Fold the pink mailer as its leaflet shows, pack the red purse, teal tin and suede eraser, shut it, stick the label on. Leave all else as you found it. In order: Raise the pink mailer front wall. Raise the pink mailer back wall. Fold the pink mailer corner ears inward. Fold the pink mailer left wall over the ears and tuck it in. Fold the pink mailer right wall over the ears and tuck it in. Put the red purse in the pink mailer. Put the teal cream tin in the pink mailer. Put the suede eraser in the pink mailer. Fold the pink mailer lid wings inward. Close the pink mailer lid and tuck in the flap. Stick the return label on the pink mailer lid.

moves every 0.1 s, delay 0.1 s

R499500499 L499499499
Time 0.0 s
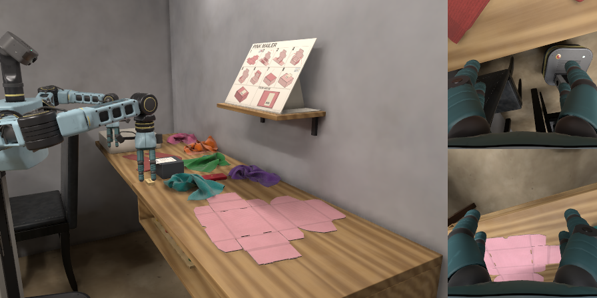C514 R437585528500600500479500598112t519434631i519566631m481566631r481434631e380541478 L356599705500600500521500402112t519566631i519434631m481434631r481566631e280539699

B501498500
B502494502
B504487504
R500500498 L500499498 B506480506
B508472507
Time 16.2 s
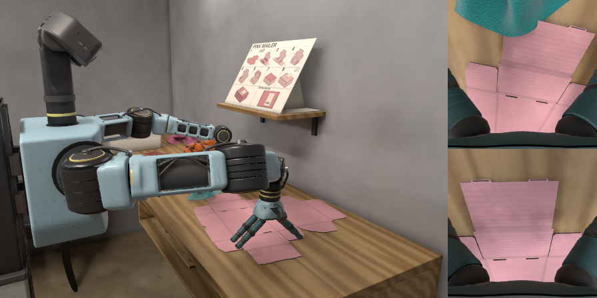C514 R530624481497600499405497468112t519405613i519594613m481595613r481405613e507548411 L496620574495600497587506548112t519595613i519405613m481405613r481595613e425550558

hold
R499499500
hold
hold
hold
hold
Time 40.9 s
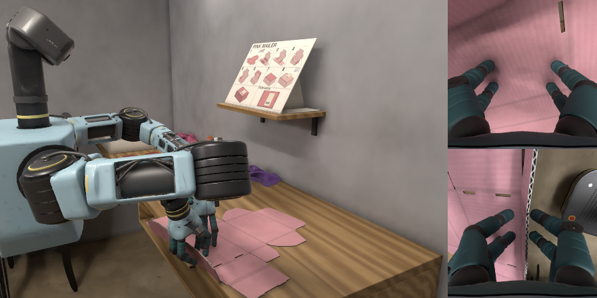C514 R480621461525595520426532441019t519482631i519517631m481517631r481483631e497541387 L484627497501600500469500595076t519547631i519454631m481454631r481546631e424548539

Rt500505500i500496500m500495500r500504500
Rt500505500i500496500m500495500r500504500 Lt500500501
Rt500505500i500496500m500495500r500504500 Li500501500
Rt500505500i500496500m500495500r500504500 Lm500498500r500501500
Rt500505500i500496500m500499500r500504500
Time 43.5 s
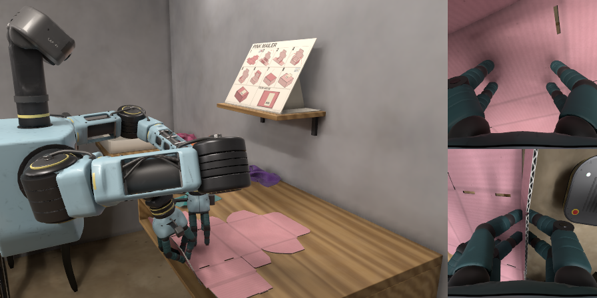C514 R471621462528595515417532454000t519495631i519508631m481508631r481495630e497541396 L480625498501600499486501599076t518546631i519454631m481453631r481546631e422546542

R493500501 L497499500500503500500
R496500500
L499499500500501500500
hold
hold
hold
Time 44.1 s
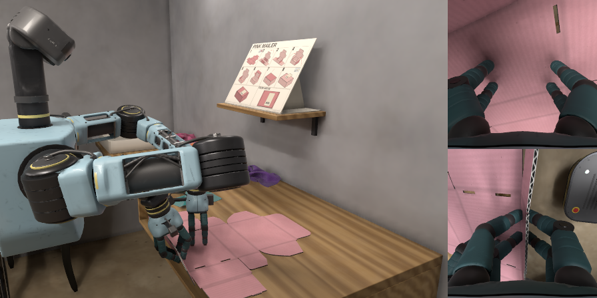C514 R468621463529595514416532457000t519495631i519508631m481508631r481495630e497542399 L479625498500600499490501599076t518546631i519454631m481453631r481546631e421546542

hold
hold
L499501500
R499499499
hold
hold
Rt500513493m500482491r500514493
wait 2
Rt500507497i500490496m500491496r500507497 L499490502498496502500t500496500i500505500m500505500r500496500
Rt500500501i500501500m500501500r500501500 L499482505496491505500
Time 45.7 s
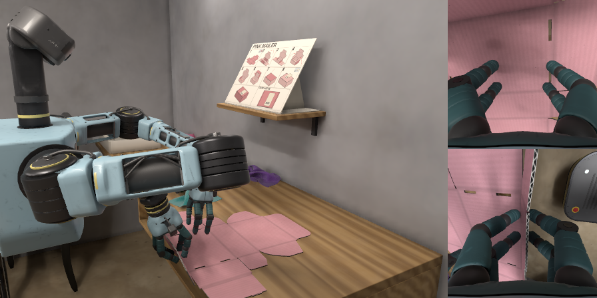C514 R468620462529595515415532457013t519486631i519516631m481516631r481487630e497541399 L479620502486598485463509592062t518540631i519461631m481461631r481539631e420547544

R486458495 L498495521485469520500t500501500i500497500m500497500r500503500
R492461508498500503500 L498495521485469520500
R501470525496500506500 L498496521485469520500
R512484545494500511500 L497496521485469520500
R520495559493500514500 L497496521485469520500
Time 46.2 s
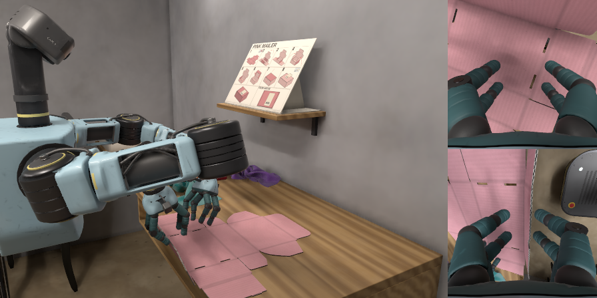C514 R465606465526596513414529457033t519476631i519524631m481524631r481475631e496535398 L478617510473586456426510566060t518539631i519462631m481462631r481538631e419553545

R522504562493500515500 L497496522485469520500e496515501
R521512556494500514500 L497496521485469520500e497514501
R515523540495500511500 L496496521485469520500
R509534522497500509500 L496495520484469520500
R504542509498500507500e498524512 L496495520484469520500
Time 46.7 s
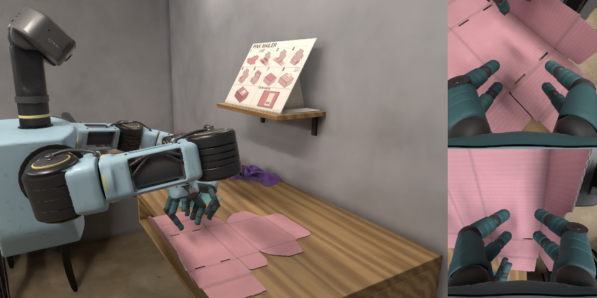C514 R473610486507600503411508456033t519476631i519524631m481524631r481475631e494541412 L478616518477566429404496528061t518539631i519461631m481461631r481539631e417559546

R502545502498500505500 L496496520484469520500
R501541500499500504500 L496496519485469520500e484524507
R500535499 L497496520485469520500e480524508
R499524499500500501500 L497496520484469521500e477526507
R499514499 L497496521484470521500e476523507
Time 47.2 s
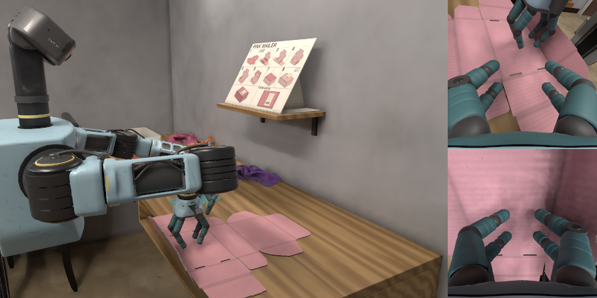C514 R474626488500600500410500455033t519476631i519524631m481524631r481475631e493549416 L477614526496545411405471490061t518539631i519461631m481461631r481539631e411566549

R500506499 L497496521483470521500e473524507
L497497521483470521500e469524507
L498497521483470521500e465525506
L499496521484470521500e462524506
Rr500500501 L499496521484470521500e460522505
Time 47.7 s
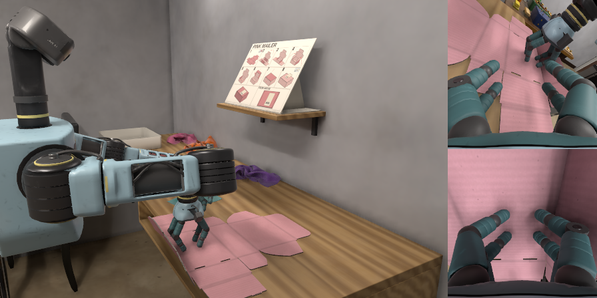C514 R473627488500600500410500455033t519476631i519524631m481524631r481475631e493551416 L477612534523527407428441465061t518539631i519461631m481461631r481539631e400575552

Rt500500501 L499495520484471520500e460517505
L499496516488478515500e469511503
Rm500501501 L499497510492486509500e481507501
L500499504496493504500
hold
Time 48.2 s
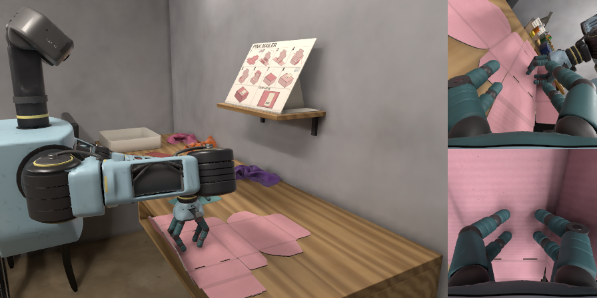C514 R473627488501600500410501456033t519476631i519525631m481524631r481476631e493551416 L477610541547519414455421458061t518539631i519461631m481461631r481539631e386582554

hold
L500499499
Rt499499500
hold
hold
Rt500499500i500500501
hold
L501499498
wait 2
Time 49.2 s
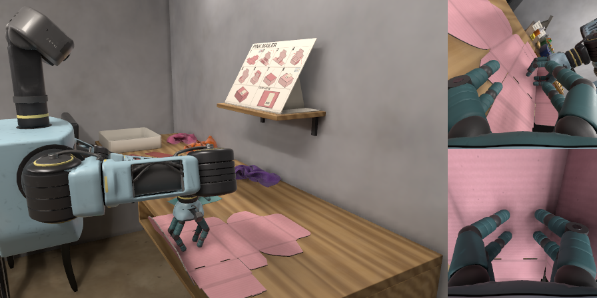C514 R473627488500600500410500456033t518475631i519525631m481524631r481476631e493551416 L477610541548519414456420458061t518539631i519461631m481461631r481539631e385582554

hold
hold
R498505498504500491500t500497500i500503501m500503501r500497500
R496504497509500482500t501496500m500504501 L501500499
R495504496513500474500r500496500 L501500497
R494505496514500471500i500503500 L502500496
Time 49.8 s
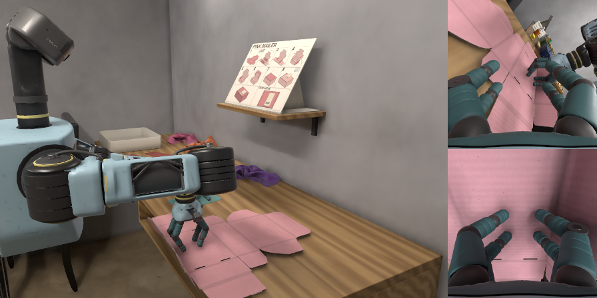C514 R473627487507600503411508456035t518474631i519525631m481525631r481476631e493549416 L477610541548519414456420458061t518539631i519461631m481461631r481539631e385582554

R495505497514500471500m500505501r500495501 L503500494
R496505497514500473500i500504501 L505500491
R497504498512500478500i500504501 L509500483499501500500
R498504498509500483500t499500501m500506501 L514499473
Rr500495501 L519499462498502499500
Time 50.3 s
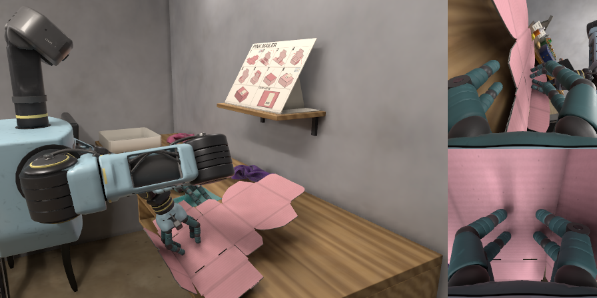C514 R472627487542588521421547461038t519472631i519526631m481525631r481474631e491546420 L479610538548519414456420458061t518539631i519461631m481461631r481539631e385583553

L522498455497502498500
Rt500501500m500506502 L521497453497503497500
R502503501500500500500 L518496457498503496500
R503504501498500503500m500507502r500499501 L510494468502504493500
R504504501497500506500r500499500 L501492480505504490500e500499501
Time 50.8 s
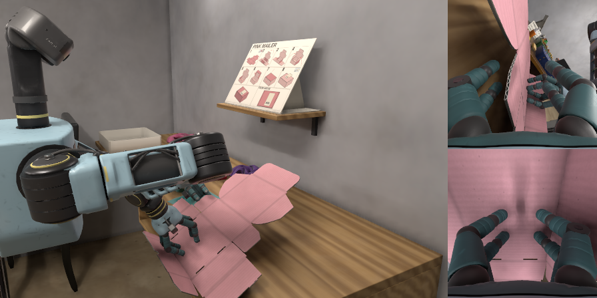C514 R471627486549583525425555463038t519472632i519526631m481525631r481471631e490546423 L486610523545515412453420462061t518539631i519461631m481461631r481539631e389587550

R505504501494500510500i500503500 L496495489510504485500
R505504502493500514500t500501499r500500501 L494500494514504481500
R506505502491500517500m500508501r500500501 L494507494518504477500
R506506502490500520500i500500501r500501500 L494512494520503475500
R506506502489500521500i500498500 L494515493521502473500i500504500
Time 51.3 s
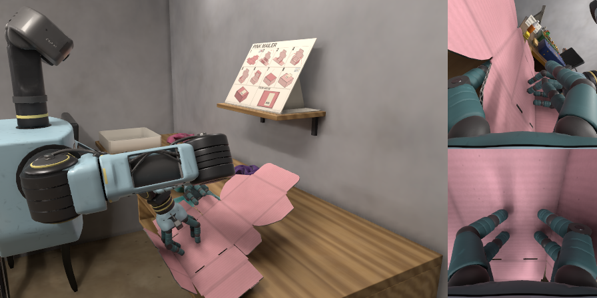C514 R472626487537591519419542459039t519473631i519529631m481527631r481472631e492546419 L486609517544518412436437456065t518539631i519457631m481461631r481539631e388587550

R505507502488500523500m500501500 L494517493522501473500i500507501
R504507501488500523500t500503500i500493498m500490498r500506500e501510498 L493518492521500473500i500510501
R504507501489500521500t500507499i500487497m500483496r500512498e501512500 L492518491521500473500i500511501
R502508500491500518500t500511498i500483495m500479494r500517496e499512502 L492517492519500475500i500512500
R501507499492500515500t500507499i500489497m500487497r500513498 L492514492517500478500i500512500
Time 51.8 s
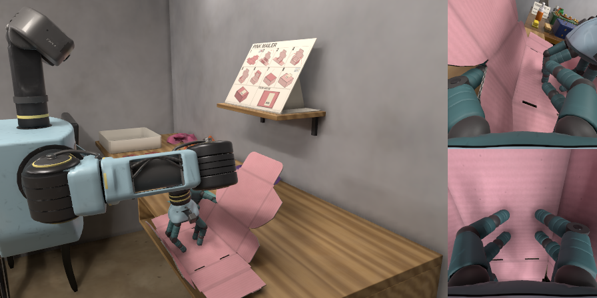C514 R473627488511599506411513456030t519477630i519523630m481524630r481476630e493548416 L484616515551525418420478444067t518539631i519456631m481461631r481539631e381590550

R500507498494500512500t500499501i500498500m500498500r500503501 L493512492514500483500i500510500
Rt500494503i500505502m500506502r500495502 L495511491511500486500i500509500
Rt500492503i500508503m500508503r500492503 L497512491507501491500
R499505498500500501500t500492503i500507502m500507502r500492503 L498513492504501494500
R499504498501500499500t500492503i500507502m500506502r500492503 L499516494
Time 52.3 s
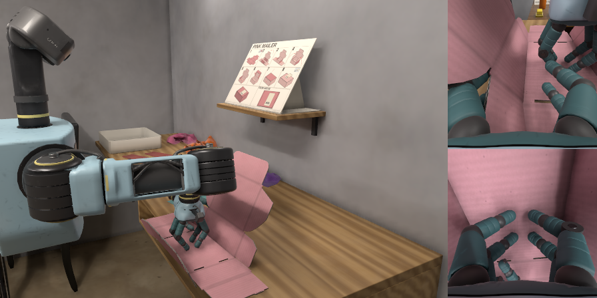C514 R474627488497600499410497456016t519484628i519516629m481516629r481485628e493551417 L481621514558526423419507442061t518539631i519462631m481461631r481539631e375592548

R499502499502500497500i500507501m500506501r500492502 L499518496
R500493499t500492502m500506501r500492502 L499516497i500505499
R501483499i500506501r500493502 L500515496i500502500
R502476499m500504501 Li500501500
R501476499t500498501i500504501m500504501r500496501 Li500499500
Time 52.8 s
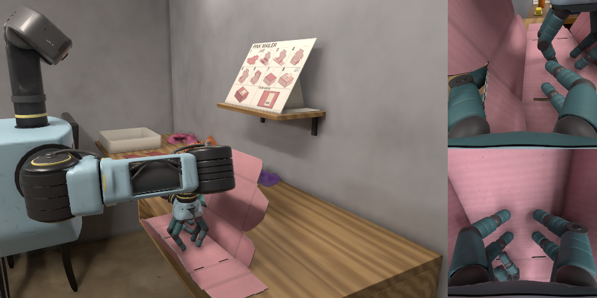C514 R473626488500600500410500456031t519476630i519523630m481523630r481477630e493550417 L481623513557526422418509443056t518539631i519466631m481461631r481538631e375594547

R501483500
Li500498500
Li500497500r500502501
Li500497500
R501500499 Li500497500
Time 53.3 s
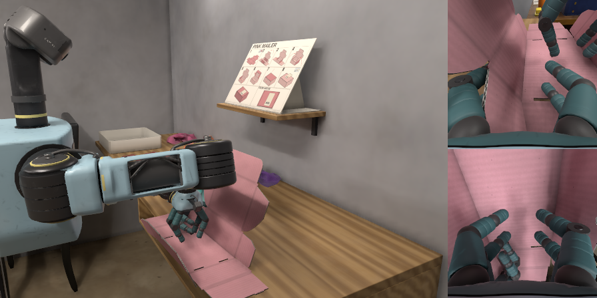C514 R473619488500600500410500455037t519474631i519526631m481526631r481474631e493547416 L481623513557526422418508443059t518539631i519464631m481461631r481538631e376594547

Lr500503500
R502502500500499500500
R505508508500496500500
R509516516500493500500 Lr500503501
R509520517500492500500 Li500500501
R507521513 Lr500504501
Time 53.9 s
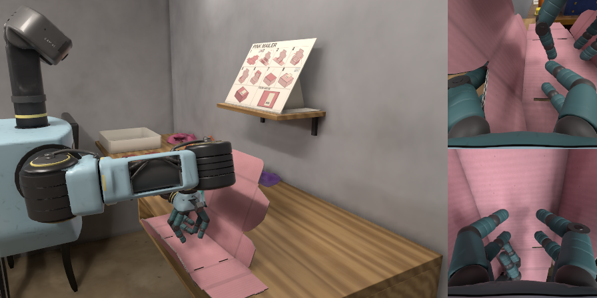C514 R474621489500600500412500453037t519474631i519526631m481527631r481474631e493548418 L481623513557526422418508443062t518539631i519461631m481461631r481538631e376594547

R504521506
R503519502e498506504 L500513496
R501514500 L500508496e498501500
Rt500499500 L500503496i500501500
L499499496502499498500
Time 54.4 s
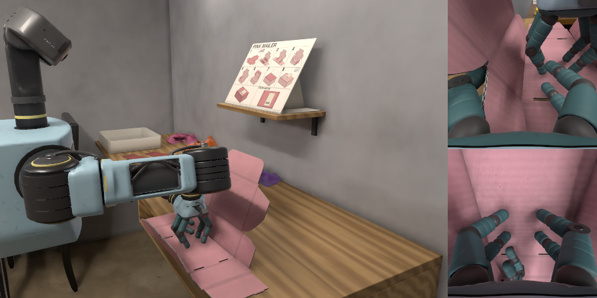C514 R475627493501600500414501448036t519474631i519526631m481527631r481474631e491551421 L481623513557526422418508443063t518539631i519460632m481461631r481537631e376594548

Rr500499500 L497497495501498498500r500506500
L493496493501496498500r500506500
Rm500499501 L490497493501495499500i500502500
Rt499498501i500499501r500498501 L488499493500494499500r500499500
Rr500497501 L488502494500494499500r500497500
